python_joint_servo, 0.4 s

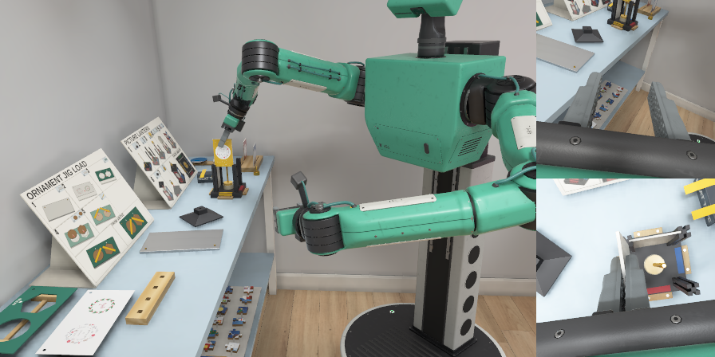R joints 108 -2 107 122 115 63 -89, 401 -639 213, 37 -32 -87, -66 -75 0, 2. L joints 75 39 -88 80 -19 65 -95, 609 61 231, -30 -93 -20, -95 31 1, 47. Torso joints 639. Base. Camera 1156 821 637, -52 -79 -33, -83 56 -5
right.servo_j([1.882, -0.035, 1.863, 2.135, 2.007, 1.100, -1.546])
right.gripper.move(0.002)
left.servo_j([1.309, 0.678, -1.531, 1.403, -0.329, 1.130, -1.650])
left.gripper.move(0.047)
torso.move(0.639)
base.move(0.000, 0.000, 0.000)

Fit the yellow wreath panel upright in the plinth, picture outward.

right.servo_j([1.814, -0.007, 1.938, 2.119, 2.119, 1.084, -1.597])
right.gripper.move(0.000)
left.servo_j([1.311, 0.679, -1.531, 1.403, -0.328, 1.130, -1.649])
